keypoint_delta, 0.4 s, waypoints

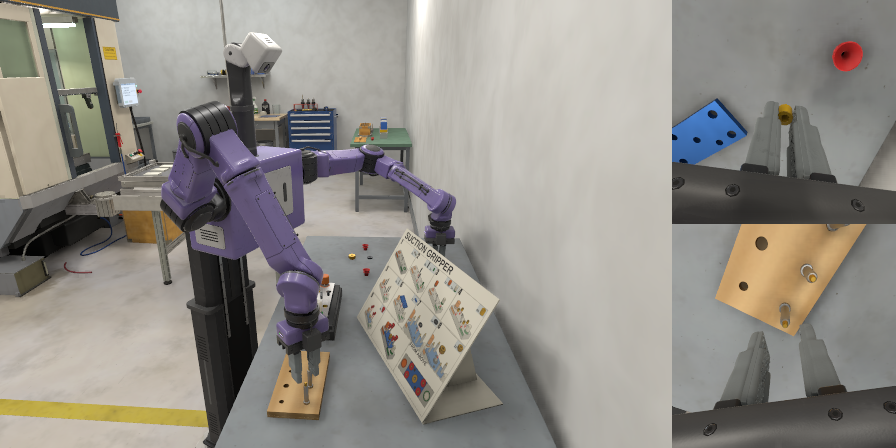R -76 587 738, 0 100 0, 83 0 55, 29. L 338 628 1355, 0 100 0, 99 0 -10, 13. Base. Camera 689, -1 34 94, 100 2 0

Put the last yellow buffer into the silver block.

R500500500 L449433471485500502510500500 B500500500
